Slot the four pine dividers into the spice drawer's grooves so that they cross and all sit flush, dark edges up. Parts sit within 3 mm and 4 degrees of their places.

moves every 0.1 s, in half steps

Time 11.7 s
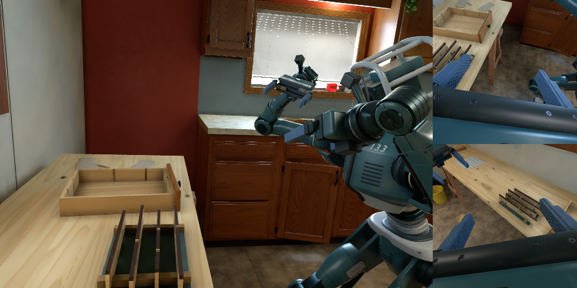C513 R551514493447533422415476548110e555547584 L554532414465544582594513533110e618567363

hold
R500494500 L500494500
R500480500e500482500 L500482500e500482500
R500464500e500464500 L500464500e500466500
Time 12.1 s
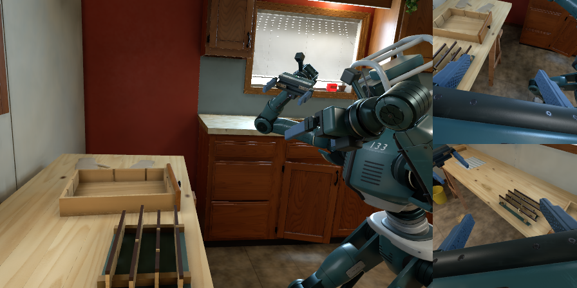C513 R551511493447533422415476548110e555545584 L553529414465544582594513533110e618565363

R500452500e498454499 L500452500e497454500
R500450500e498452496 L500450500e496454502
R500452500e498454499 L500452500e497454500
R500458500e500458500 L500458500e500458500
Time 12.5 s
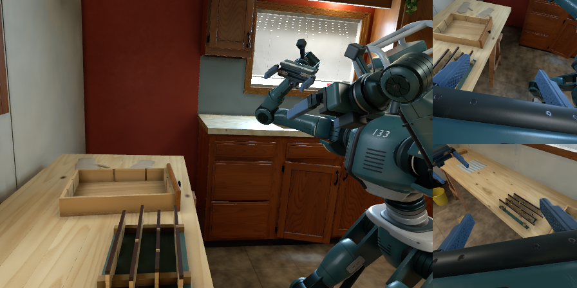C513 R551500493447533422415476547110e555535584 L554518414465544582594513533110e617555363

R500468500e502466504 L500468500e507464498
Re502480507 Le508478497
L500498500
hold
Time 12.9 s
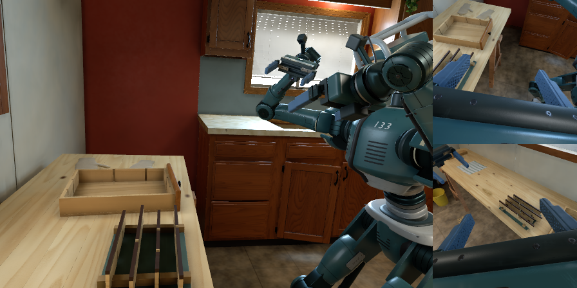C513 R551498493447533422416476548110e556530585 L554516414465544582594513533110e619550363

hold
hold
hold
B502498500
B505495501
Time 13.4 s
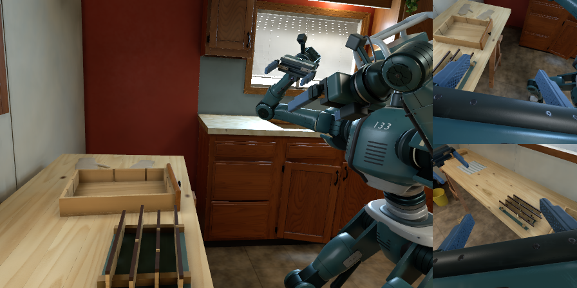C513 R550497493447533422416475548110e555530585 L553516414465544582594513533110e618550363

R499500502 B509490503
B514486504
B518482504
B521478505
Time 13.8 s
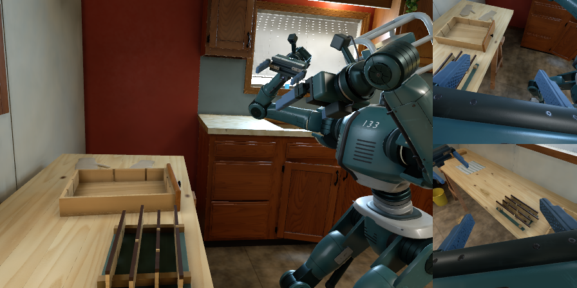C513 R543497497447533422415475547110e548530588 L546516418464544582593513534110e613550367

B524474506
B528471507
B531469507
B532467507
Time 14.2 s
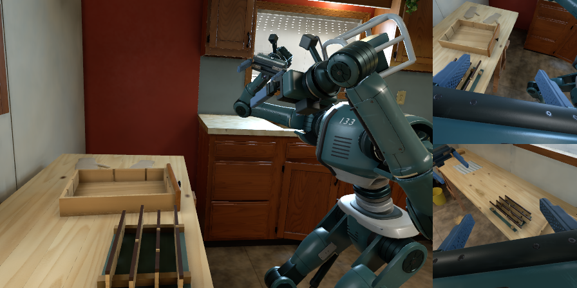C513 R528497504449533421414476545110e532530595 L533516426462544581592513536110e601550375

B534465508
B536463509
B537462509
B537462509
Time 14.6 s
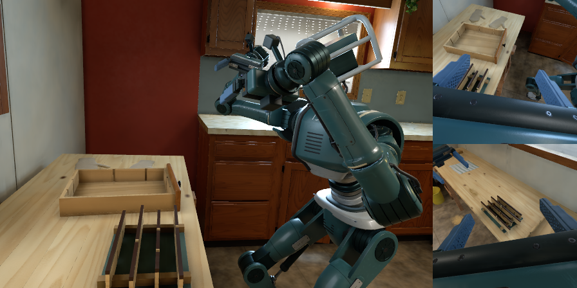C513 R509497513451533419413476543110e511530604 L516516435460544580592513538110e586550386

B537462509
B537463509
B536463509
B534465508
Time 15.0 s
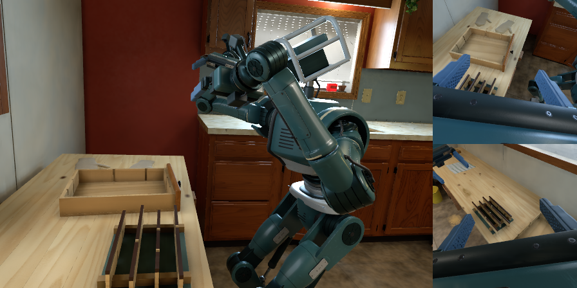C513 R489497521453533418412476540110e489530612 L498516443458544579590513541110e570550396

B532467508
B530469507
B528471507
B524475506
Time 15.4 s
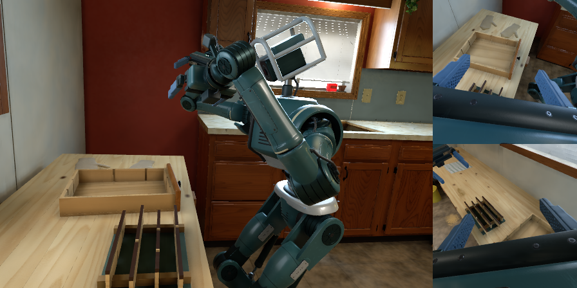C513 R473497528455533417411476538110e470530619 L484516450456545578590513542110e556550405

B521479505
B517482504
B514486503
B510490502
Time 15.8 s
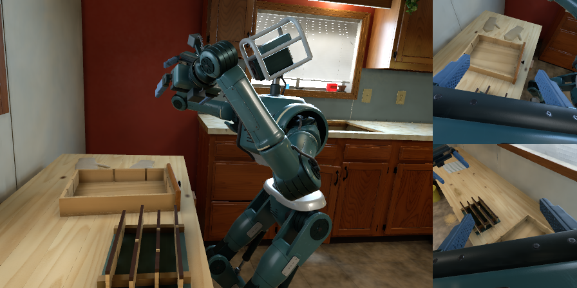C513 R464497531456533416410476537110e459530623 L476516454456545578589513543110e548550410

B505494501
hold
hold
hold
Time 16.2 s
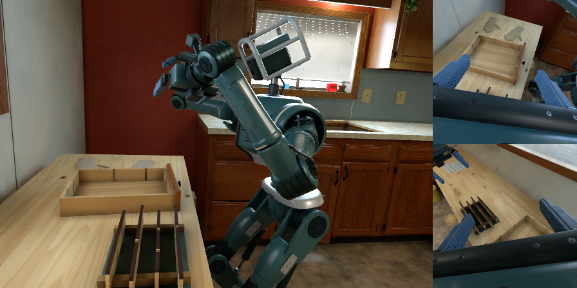C513 R463497532456533416410476537110e457530624 L476515454455544578589513543110e546550411

hold
hold
hold
hold
L498516496497502497460
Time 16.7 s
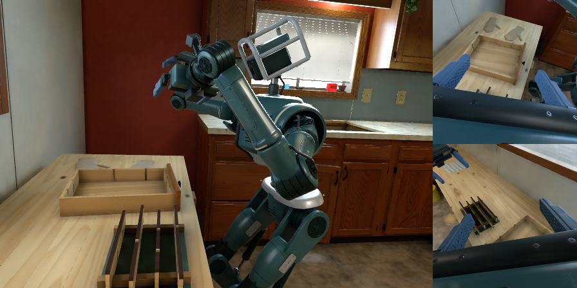C513 R463497532456533416410476537110e457530624 L476516454456545578589513543110e546550411

L495538490491504495460
L489570480484506491460
L487594473479508487460
L488608468478510486460
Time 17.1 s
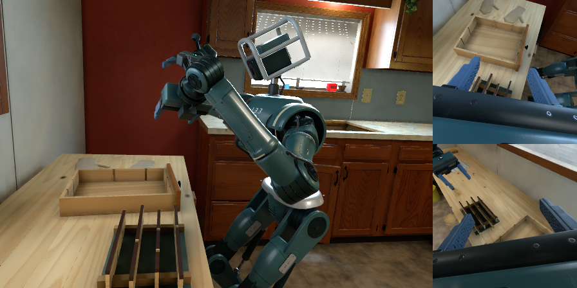C513 R463497532456533416410476537110e457530624 L473532450463557574592511537075e547552411

L488612468478510486460
L489614467478510486465
L492612467479508487500
L492610467481508489500
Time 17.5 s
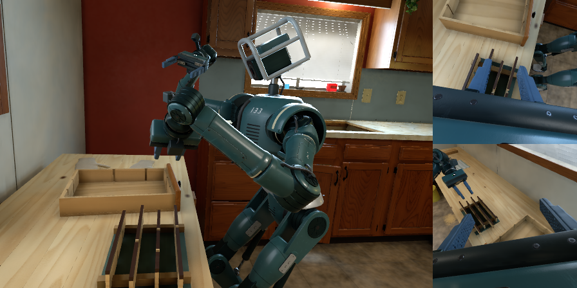C513 R463497532456533416410476537110e457530624 L471556443474570566595507529039e548557412

L493610465479508487500
L494612464479508487500
L496610462479508490500
L497608461479508490500
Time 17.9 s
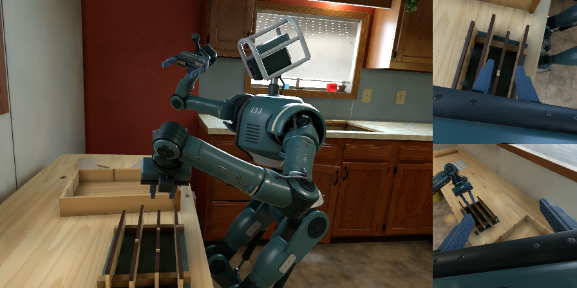C513 R463497532456533416410476537110e457530624 L470580435485581556598503522036e548561413

L499598462481508489500
L499576470485506490500
L499548480490504494500
L499522492
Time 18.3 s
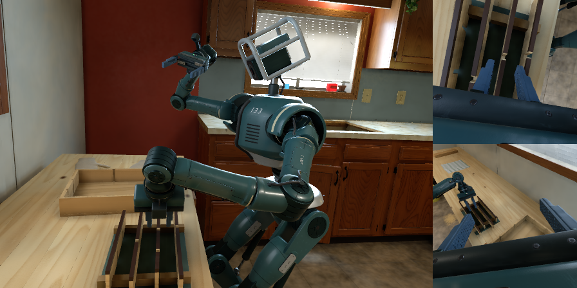C513 R463497532456533416410476537110e457530624 L470594429492587549598499518036e546564414

L500506497497500500500
hold
hold
L498512499
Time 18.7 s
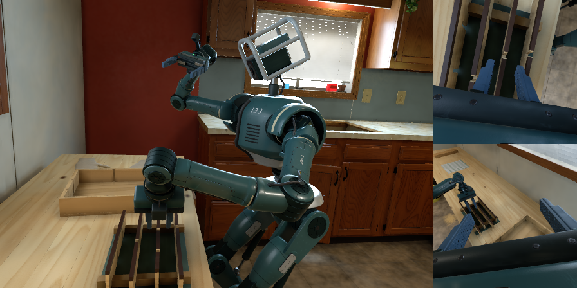C513 R463497532456533416410476537110e457530624 L470594429492587548598499518036e546564414

L498526499
L500544500
L500552500
L499544502499500502500
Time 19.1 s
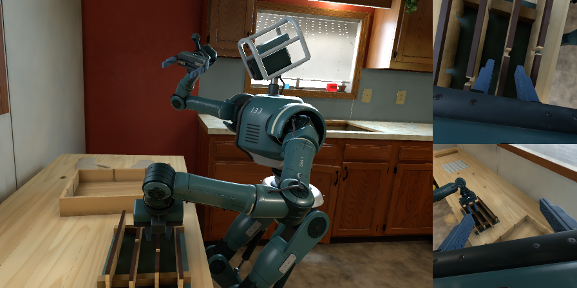C513 R463497532456533416410476537110e457530624 L470604429492587548598499518036e547567415

L500532500
L500516500
hold
hold
hold
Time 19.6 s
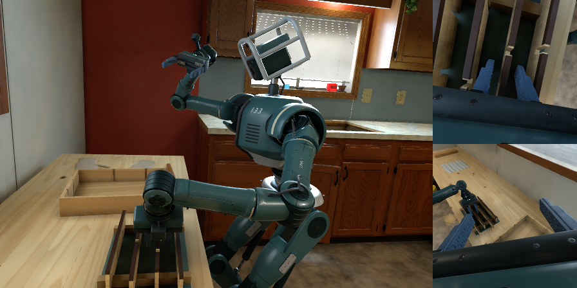C513 R463497532456533416410476537110e457530624 L470607429492587548598500518036e548568415

L500500500500500500464
hold
hold
hold
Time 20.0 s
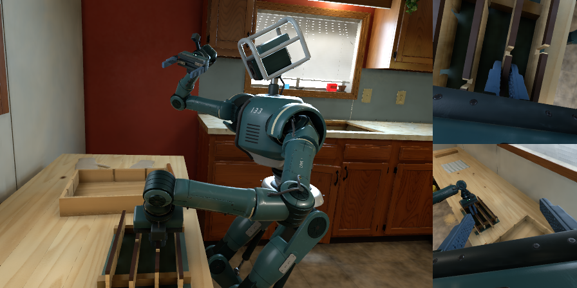C513 R463497532456533416410476537110e457530624 L470607429492587548598500518010e548568415

hold
hold
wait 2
L500494500
L500484500
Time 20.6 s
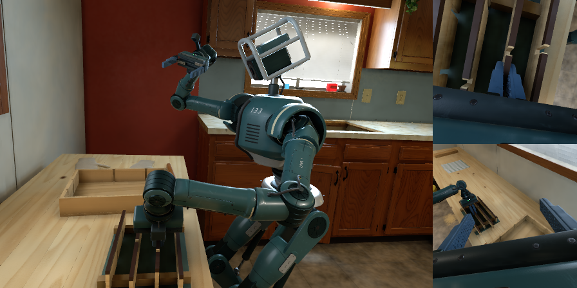C513 R463497532456533416410476537110e457530624 L470607429492587548598500518007e548568415

L500462500
L500436500
L500416503
L498410509
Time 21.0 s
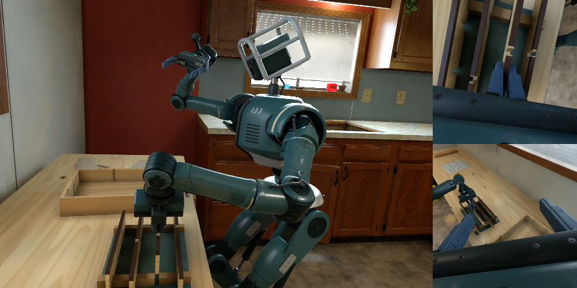C513 R463497532456533416410476537110e457530624 L470594429491587548598500518007e547564414

L491424529e481466494
L483452559e479478500
L476478583500498500500
L470494596
